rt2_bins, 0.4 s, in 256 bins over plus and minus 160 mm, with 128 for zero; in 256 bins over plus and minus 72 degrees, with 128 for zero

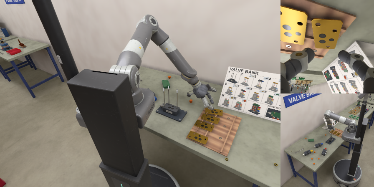R 510 -357 72, 4 -58 -81, 100 7 0, 44, tips 0 -36 176, 30 125 156, 0 31 178, -30 125 156. Base. Camera -457 -360 860, 71 40 -59, 41 -90 -12

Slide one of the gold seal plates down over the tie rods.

0 127 119 116 128 128 127 181 128 128 128 128 128 128 128 128 128 128 128 128 128 128 128
